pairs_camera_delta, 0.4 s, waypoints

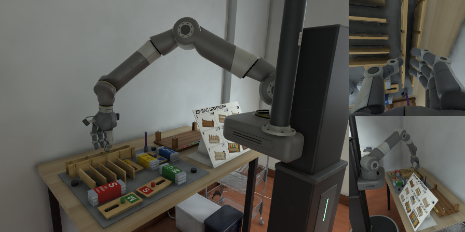R -324 137 1020, -14 92 36, -67 -36 65, 17, tips 0 -21 176, 30 20 178, 0 20 178, -30 20 178. Base. Camera 493, 2 -97 -24

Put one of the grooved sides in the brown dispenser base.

position x=-2 y=+42 z=+8 rotation rx=+0.0 ry=-0.1 rz=+0.0 grip=+1 thumb thumb_x=+0 thumb_y=-1 thumb_z=+0 index index_x=+0 index_y=+0 index_z=+0 middle middle_x=+0 middle_y=+1 middle_z=+0 ring ring_x=+0 ring_y=+1 ring_z=+0
